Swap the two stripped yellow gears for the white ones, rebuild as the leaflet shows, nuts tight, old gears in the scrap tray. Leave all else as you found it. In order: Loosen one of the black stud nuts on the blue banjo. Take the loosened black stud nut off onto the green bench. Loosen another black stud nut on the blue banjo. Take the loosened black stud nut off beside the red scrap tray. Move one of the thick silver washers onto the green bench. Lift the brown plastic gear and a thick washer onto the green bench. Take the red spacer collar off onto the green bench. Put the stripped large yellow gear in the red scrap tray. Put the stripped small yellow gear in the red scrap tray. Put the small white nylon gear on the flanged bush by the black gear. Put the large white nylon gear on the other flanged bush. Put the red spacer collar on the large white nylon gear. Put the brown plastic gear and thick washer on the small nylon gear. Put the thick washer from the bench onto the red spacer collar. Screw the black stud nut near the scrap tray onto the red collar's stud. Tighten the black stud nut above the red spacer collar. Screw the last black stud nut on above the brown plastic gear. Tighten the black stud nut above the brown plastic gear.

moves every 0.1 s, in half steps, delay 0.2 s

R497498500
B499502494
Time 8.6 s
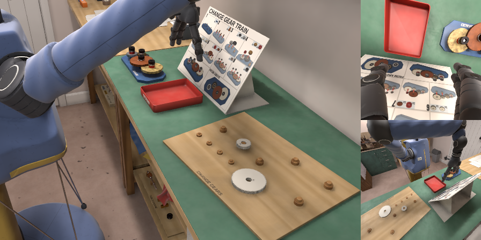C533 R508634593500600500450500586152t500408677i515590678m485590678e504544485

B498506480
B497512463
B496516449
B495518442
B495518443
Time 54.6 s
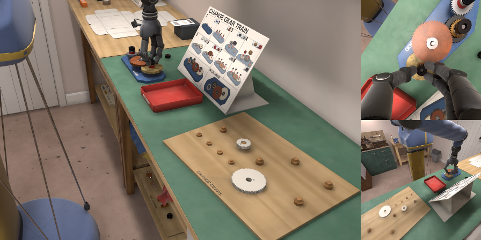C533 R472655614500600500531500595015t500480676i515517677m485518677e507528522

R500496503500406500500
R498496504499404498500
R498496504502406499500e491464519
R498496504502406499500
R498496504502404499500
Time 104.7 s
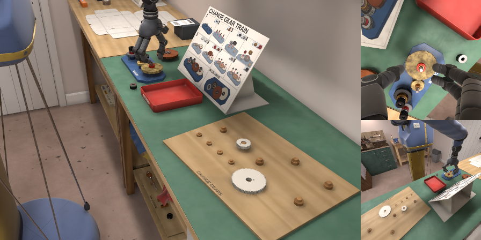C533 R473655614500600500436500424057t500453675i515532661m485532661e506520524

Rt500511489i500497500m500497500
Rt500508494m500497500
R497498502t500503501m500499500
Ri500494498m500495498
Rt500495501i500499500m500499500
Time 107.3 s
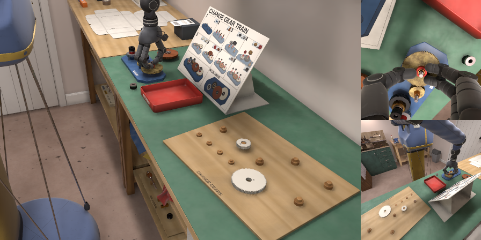C533 R472663614500600500436500423017t500478658i515517660m485517660e505526526

R497494502t500505498
R498486501m500495498
R498474501
R498460501
R490456500500496500500
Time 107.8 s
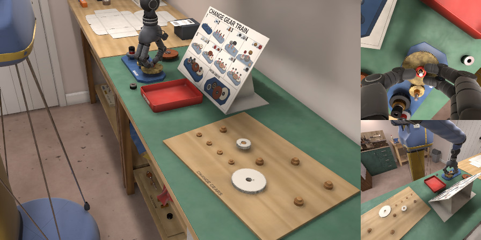C533 R472660614500600500436500423015t500478658i515516660m485516659e506525525

R479460498500486500500
R457472492499474498500
R433484486499462498500e491478521
R416498482498456501500e490486527
R406510479498452501500
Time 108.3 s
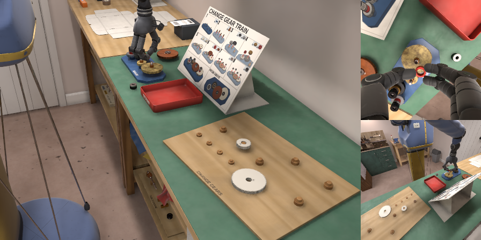C533 R463651612501600500451501413015t500478658i515516660m485515659e505517527

R414528480500450500500
R433550486500454500500
R457560492498460501500
R476558498500466500500
R489554498500474500500
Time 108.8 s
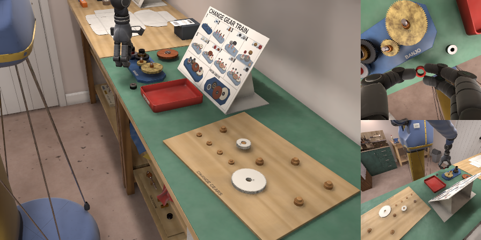C533 R444662608501600500494500400015t500478658i515516660m485515659e502522537

R494544499500482500500
R496532501501488502500e500522503
R497520502
R500510500
hold
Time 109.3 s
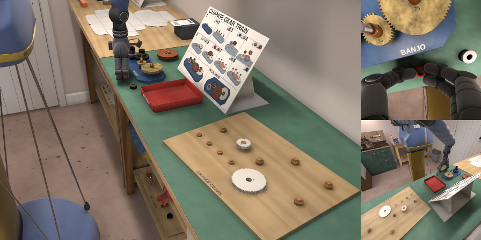C533 R442673608500600500510500400015t500478658i515516660m485516660e501530539

hold
R498500501t500503499i500496498m500496499
R498498501t500501500i500499500m500499500
Rt500499500i500501500m500501500
R498496501t500498500i500502500m500502500
R498488501t500496500i500504500m500504500
R498476501t500493500i500509500m500509500
R498464501t500487502i500516500m500516500
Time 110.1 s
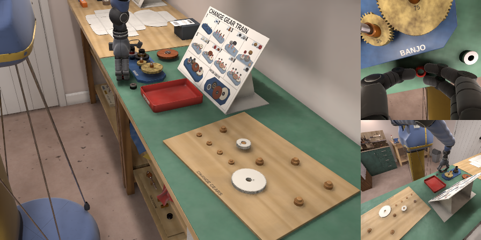C533 R442673608500600500510500400018t500477658i515517660m485517660e501529539

R502452503t500491501
R516436505
R536424509
R561436513e505442466
R579458517
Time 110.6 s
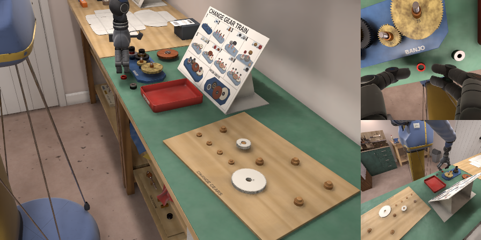C533 R446659609500600500509500400045t500465659i515533660m485533660e502518534

R578478520
R570492518
R555498515
R543498511
R527498507500500497500
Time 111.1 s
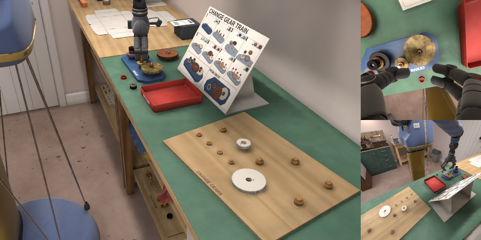C533 R466652612499600500509500400046t500465659i515534660m485533660e504511528

R516498505
R507498503
hold
hold
hold
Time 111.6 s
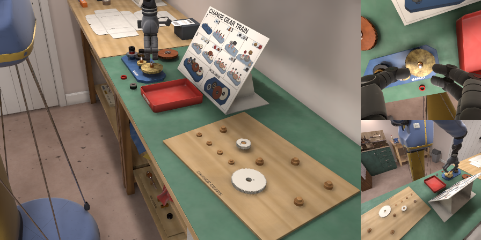C533 R472651614500600500509500400046t500465659i515534660m485533660e504511527

Rt500498502i500502502m500502502
Rt500487512i500514512m500514512
Rt500466520i500535519m500535519
Rt500457516i500542515m500542515
Rt500463506i500534506m500535506
Rt500476498
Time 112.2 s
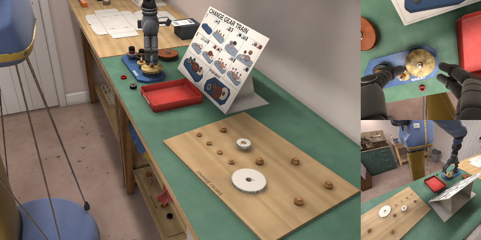C533 R472652614500600500509500400113t500432679i515568679m485567679e504511527

Ri500511498m500512498
hold
Rm500504499
R498504501t500508500i500492500m500491500
R498518501t500512500i500489500m500488500
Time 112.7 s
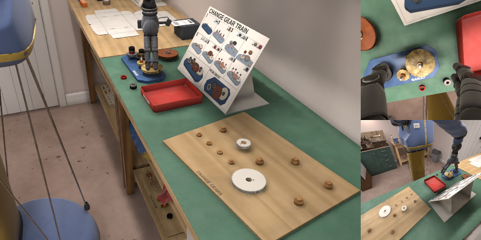C533 R472652614500600500509500400152t500408677i515589678m485590678e504511527

R498526501t500511499i500489499m500489499
R500528500t500508499i500490499m500490499
R500526500t500506500i500489500m500489500
R498522501t500506500i500488500m500488500e499514508
R498518501t500507500i500495500m500494500
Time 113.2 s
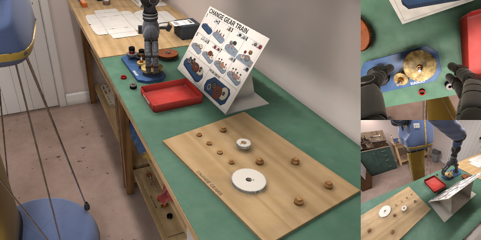C533 R472658613500600500509500400125t500424677i515571678m485572678e504516528

R497514502t500507500i500495500m500495500
R496508501t500505500i500499500m500499500
Rt500506501i500491500m500490500
R498498501t500500499i500499500m500499500
Rt500504500i500496500m500496500
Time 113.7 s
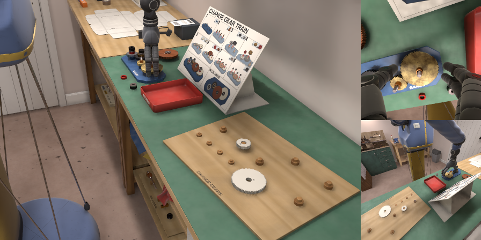C533 R472662613500600500509500400106t500433677i515562678m485562678e504518529

Rt500501499i500503500m500503500
Rt500507500i500491500m500491500
Rt500512500i500488500m500488500
Rt500512500
Rt500497500i500495500m500495500
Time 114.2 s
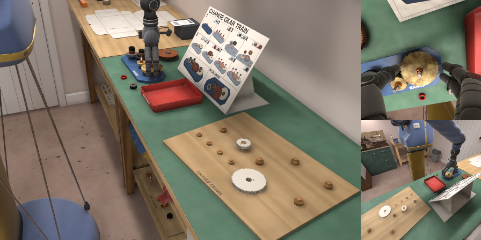C533 R472662613500600500509500400091t500441677i515554678m485554678e504518529

Rt500499500i500499500m500498500
Rt500506500i500495500m500494500
Rt500514499i500492499m500491499
Rt500514499i500490499m500491499
R497496502t500516499i500487499m500488499
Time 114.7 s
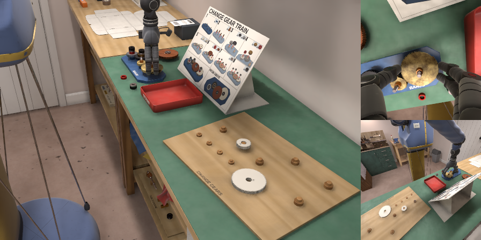C533 R472662613500600500509500400085t500442676i515550678m485550678e504518529

R498488501m500487499
R498476501
R497464500
R497456500
R498454501
R502458496498502501500
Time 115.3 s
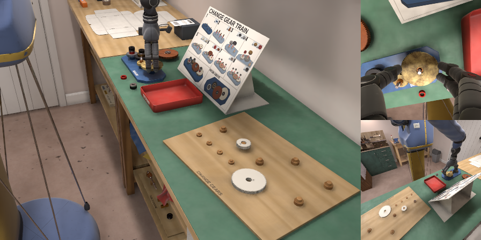C533 R472656613500600500509500400085t500442676i515549678m485550678e504513527

R508462484498506501500
R519472464500512500500
R532486442500518500500
R544494424500522500500e516498419
R553496413498524501500e515494405
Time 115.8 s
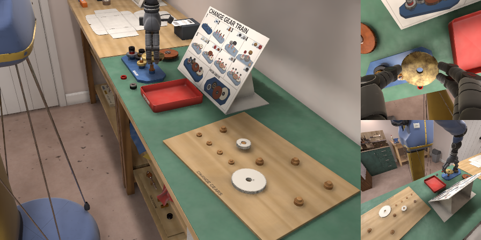C533 R476647607500600500502500400085t500442676i515549678m485550678e506508516

R555498409498526501500e514498396
R553498410500526500500e509500397
R550498415499524498500
R544502424497522500500
R537514439497520500500
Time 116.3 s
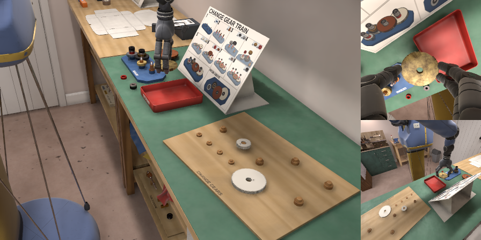C533 R490647582500600501479501402085t500442676i515549678m485550678e509507489

R526530457499516498500
R513538473500514500500
R506538488500512500500
R500530497499506498500
R498518501499502498500e502512506
